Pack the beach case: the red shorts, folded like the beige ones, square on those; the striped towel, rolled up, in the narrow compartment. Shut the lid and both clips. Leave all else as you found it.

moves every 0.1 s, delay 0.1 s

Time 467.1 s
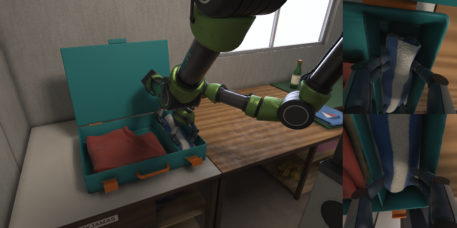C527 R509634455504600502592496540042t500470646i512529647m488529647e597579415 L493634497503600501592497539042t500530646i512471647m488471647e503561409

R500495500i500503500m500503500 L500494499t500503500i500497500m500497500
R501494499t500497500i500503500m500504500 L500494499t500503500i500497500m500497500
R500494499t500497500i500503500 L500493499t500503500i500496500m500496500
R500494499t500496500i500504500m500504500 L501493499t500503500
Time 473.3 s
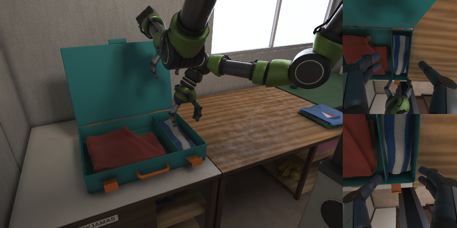C527 R510609454504600506588493546079t500451645i512547647m488548647e597545414 L489572497497600507594500533081t500550646i512451647m488451647e503529406

R512498490508486498500t500505500i500497500m500497500 L488484496509511511500m500499500
R513498489508485498500t500501500i500499500m500500499 L487483497509512512500t500502500i500498500m500498500
R513498490508485497500t500499500m500499500 L488484497508512512500
R513498490508485497500t500499500 L487485497508512513500m500499500
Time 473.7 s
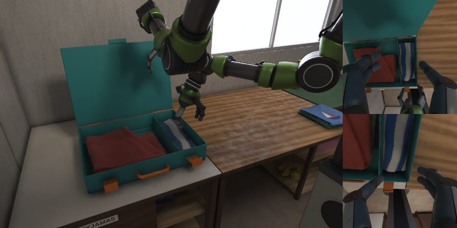C527 R514608451505598517579486560073t500455645i512545647m488545646e601546410 L485567496486597519597510521084t500551646i512450647m488450647e504531403

R513499490508484497500 L487484497508512513500
R513499490507484498500t500501500 L486484497508512512500m500499500
R513499489507484498500t500504500i500497500m500497500 L486484498507512512500
R513499489507484497500t500502500i500498500m500498500 L486485499507512512500t500501500i500499500
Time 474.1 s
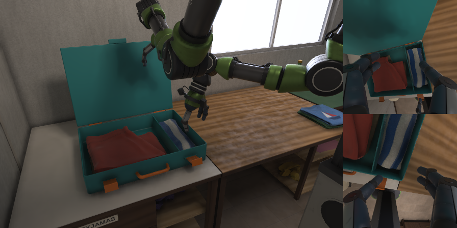C527 R519608448503596527566478572074t500454645i512545647m488545647e605548407 L479562496475592531597524508085t500552646i512450647m488449647e505534400

R513499489507484497500t500506500i500496500m500496500 L486485499506513513500m500499500
R512500489507484497500t500501500i500500499m500500499 L485485499506513513500
R512501489507484497500i500499500m500499500 L484485499505513513500
R512501489507484497500i500499500m500499500 L484485500505513513500t500501500i500498500m500499500
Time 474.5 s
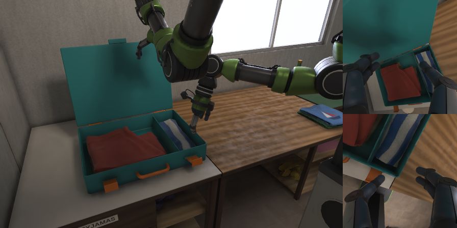C527 R523608444500593536549469581067t500458645i512542646m488542646e610549404 L474556496467584543592538495086t500552646i512449647m488449647e505535398

R512501489506484497500 L484485500505513513500
R512502488506484498500t500501500 L484486501504513513500t500502500m500498500
R512502488506483498500i500499500m500499500 L483486502504513513500
R512503488506483497500 L483486503503513513500t500501499
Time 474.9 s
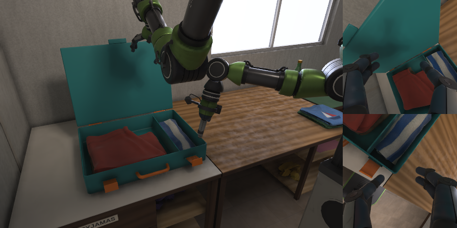C527 R526609441496590542532461586067t500458645i512542647m488541647e615549402 L467551496462576553583553484089t500554646i512448647m488448647e504535397

R511503489506483497500t500504500i500497500m500497500 L482486503503513513500t500501499
R512504488506483497500t500502500 L482486503502514513500
R511503488506483497500t500505500i500496500m500496500 L481486503502514513500
R511504488505483497500t500501500i500499500m500499500 L481486504502514513500t500501500i500498499m500499499
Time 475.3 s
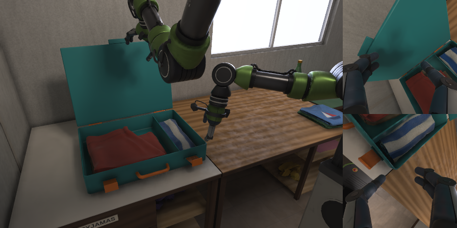C527 R530610437489587548512454588062t500460645i512539647m488539647e620550399 L461547498461568562570565473090t500555645i512447647m488447647e503535397

R511504488505483496500i500499500 L481487505501513513500
R511505487505482496500i500499500m500499500 L480487505500513513500t500501500i500498500m500498500
R511505487505482496500 L480487506500514513500i500499500
R510506487505482497500m500499500 L480487506500514513500t500501500i500499500
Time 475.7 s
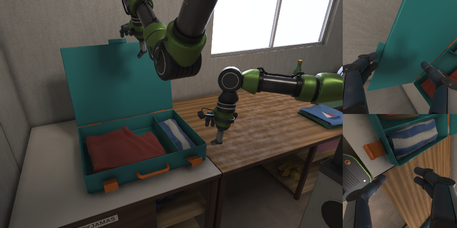C527 R533612433482585550491448585059t500462645i512538647m488538647e625550398 L453542500461561569554576463093t500555645i512445647m488445646e500533399

R511506487505482496500t500504500i500497500m500497500 L479487506499514513500
R510506487504483496500t500502500i500498500m500498500 L479486506498513513500
R510505489504484496500t500505499i500496499m500496499 L481488506498512511500
R508505490503487497500t500499500i500499500m500499500 L485490506498510509500t500501500i500499500m500499500
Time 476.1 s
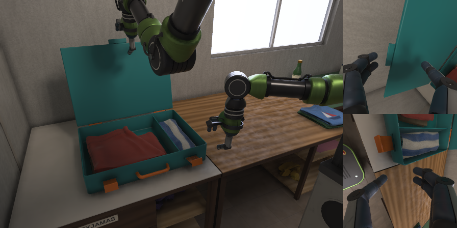C527 R537614429475583550470444578055t500464645i512536647m488536647e629549397 L446538503465557574534582454094t500556645i512445647m488445647e497531401

R506503492503490498500t500499500 L488492504499508507500
R505503494502492499500 L492494503499506506500
L495496501
hold
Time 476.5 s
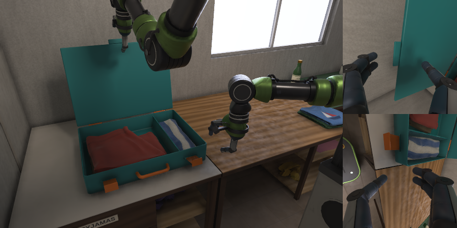C527 R539615426471582549460443571054t500464645i512535647m488535647e632549397 L441535505467555577523583450095t500557645i512444647m488444647e494528403

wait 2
L501501500i500501500m500501500
L500504501499500500500t500499500m500499500
L499507503498500499500t500495500i500504500m500503500
L498510505498500499500t500497500i500503500
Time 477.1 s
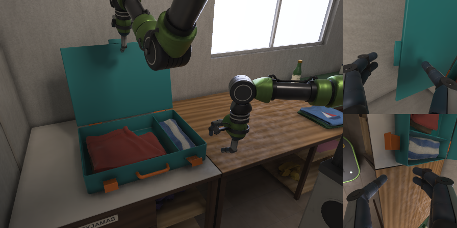C527 R539615426471582549459443571054t500464645i512535647m488535647e633549397 L441536505467555577522583449095t500557645i512445647m488444647e494528403

L497513507497500499500t500495500i500504500m500504500
L496514510497500499500t500488500i500509500m500509500
L496512512497500498500t500498500i500502500m500502500
L495511514497500498500t500492500i500507500m500507500
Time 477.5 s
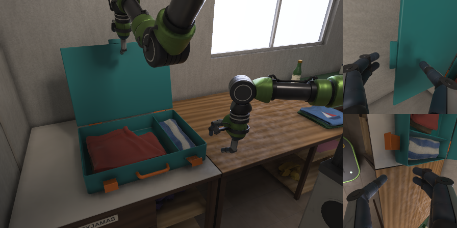C527 R539615426471582549459443571054t500464645i512535647m488535647e633549397 L439541508468559575523581446078t500547645i512452646m488451647e492525406

L495510514497500499500t500502500i500499500m500501500
L495509514497500499500t500501500i500502500m500503500
L497509510497500499500t500502500
L498509506497500499500t500498500i500503500m500503500
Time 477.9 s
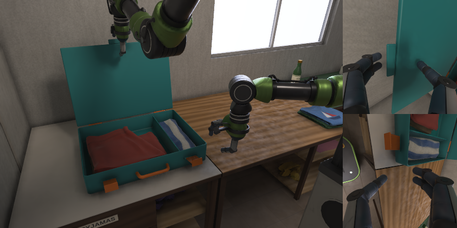C527 R539615426471582549459443571054t500464645i512535647m488535647e633549397 L437544513469562573524579443076t500547646i512453647m488453647e491521410

L499509502t500494500i500504500m500503500
L500508500t500497500m500503500
L501506499499500500500t500495500i500504500m500504500
Lt500490499i500509500m500509500
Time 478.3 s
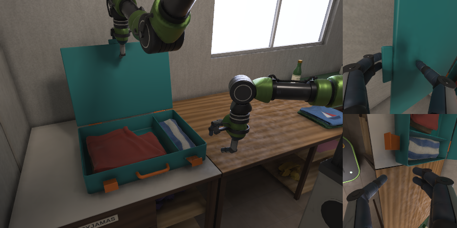C527 R539615426471582549459443571054t500464645i512535647m488535647e633549397 L437548515470564571525577441070t500543646i512457647m488456647e490519412

L502501498t500498500i500502500m500502500
L502500496t500492499i500507499m500507499
L504498492501500500500t500502500i500501500m500501500
L505496488t500500501
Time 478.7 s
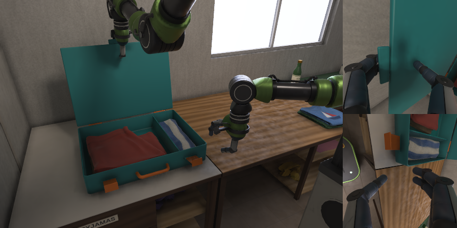C527 R539615426471582549459443571054t500464645i512535647m488535647e633549397 L437549514470564570525577441055t500536645i512463646m488463646e490520411

L508494483502500501500t500501500i500500501m500501500
L509493480502500501500t500498500i500503500m500503500
L510494478502500501500t500494499i500504499m500504499
L510494478502500501500t500489498i500509499m500508499
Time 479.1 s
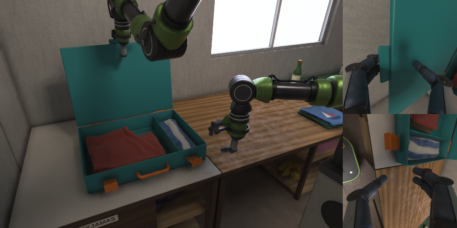C527 R539615426471582549459443571054t500464645i512535647m488535647e633549397 L439548510470563572525578442056t500537645i512464647m488464647e492524407

L510494479502500501500t500483496i500512498m500512498
L509495479503500501500t500484496i500513498m500513498
L510496478t500505502i500499501m500499501
L510497477502500501500t500509504i500496502m500497502
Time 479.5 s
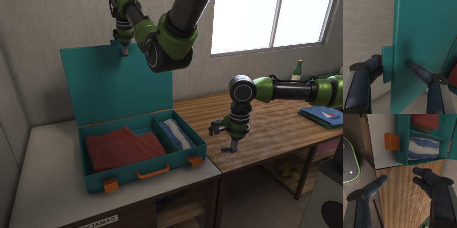C527 R539615426471582549459443571054t500464645i512535647m488535647e633549397 L442546502469561573524580444028t500520642i512475645m488475645e495530401

L511498477502500501500t500510504m500496502
L511499477502500501500t500501501i500500501
L511500477502500501500t500499500m500501500
L510500477502500501500i500501500m500501500
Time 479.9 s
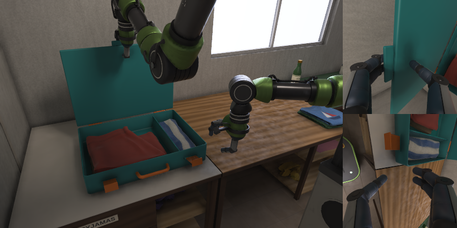C527 R539615426471582549459443571054t500464645i512535647m488535647e633549397 L445545495468558575523581446041t500529646i512471647m488471647e498535394

L510501476502500501500t500495499i500504499m500504499
L510501477502500501500t500498500i500503500m500503500
L510501479502500501500t500495499i500504499m500504499
L508501482t500501500i500501500m500501500
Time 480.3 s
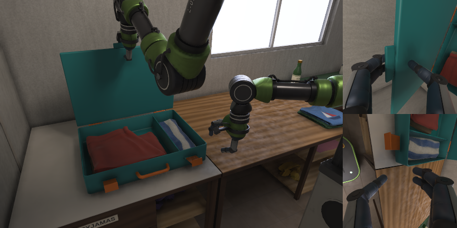C527 R539615426471582549459443571054t500464645i512535647m488535647e633549397 L449546487468556576522583448034t500526645i512474647m488474646e502540387

L507501486501500500500t500501500
L505500490501500500500
L503500494
hold
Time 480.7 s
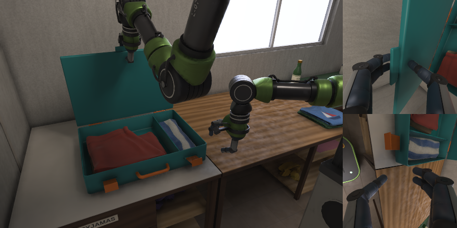C527 R539615426471582549459443571054t500464645i512535647m488535647e633549397 L451546481467555577522584450033t500526645i512475647m488475646e504542382

hold
hold
L502500497t500499500
L504500494t500499500
L505501489t500496499i500503499m500503499
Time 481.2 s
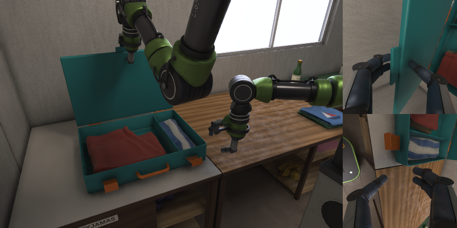C527 R539615426471582549459443571054t500464645i512535647m488535647e633549397 L451546481467555577522584450033t500526645i512475647m488475646e505542382

L507502486t500493498i500506499m500505499
L508504482501500500500t500493498i500506499m500506499
L509505480t500494498i500506499m500505499
L511508476501500501500t500504502i500498501m500498501
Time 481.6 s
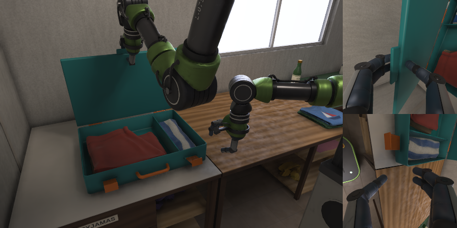C527 R539615426471582549459443571054t500464645i512535647m488535647e633549397 L453548476467554577522584450022t500519643i512481646m488480645e507544378

L512509473501500501500t500504502i500498501m500497501
L513511472502500501500i500497501m500498501
L512511472i500499500
L512512472t500497499i500503499m500502499
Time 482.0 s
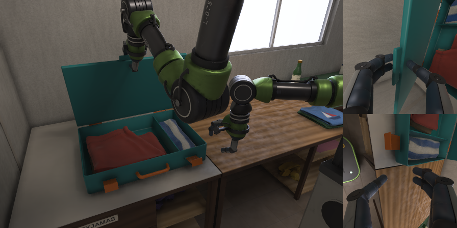C527 R539615426471582549459443571054t500464645i512535647m488535647e633549397 L457551467467553578521585452027t500523645i512479646m488478646e512547369

L512513472t500495498i500504499m500503499
L512515473
L512516474m500502500
L512517475t500498500i500502500
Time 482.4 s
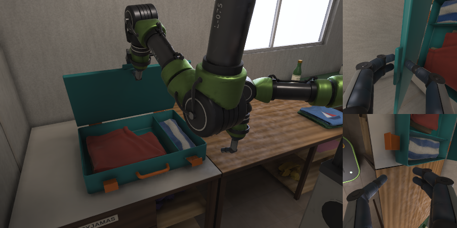C527 R539615426471582549459443571054t500464645i512535647m488535647e632549397 L461556457467552578521585452020t500519644i512482646m488481645e518549358

L512518475t500498500m500501500
L511519476t500498500m500501500
L511520476499500500500t500497500i500502500m500502500
L511521477t500496499i500503499m500503499
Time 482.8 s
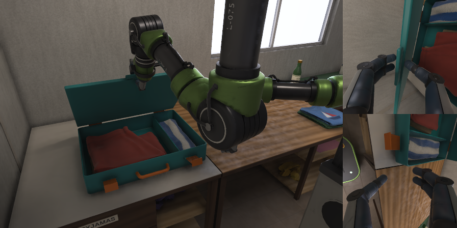C527 R539615426471582549459443571054t500464645i512535647m488535647e632549397 L465563449467552578521585452018t500518644i512484646m488482645e525550348

L510521477499500500500t500503502i500497501m500498501
L510522478499500499500
L510522479t500504502
L509523480499500499500t500502501
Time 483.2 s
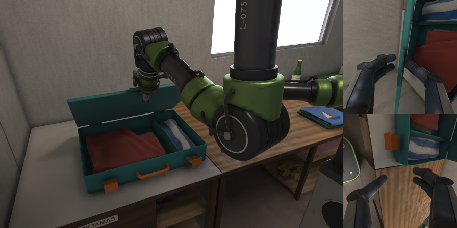C527 R539615426471582549459443571054t500464645i512535647m488535647e632549397 L468571441467554578521584451022t500521646i512482646m488481646e531549340

L509524480498500500500i500499500
L509525481
L509526481498500500500t500499499
L508526482t500498499
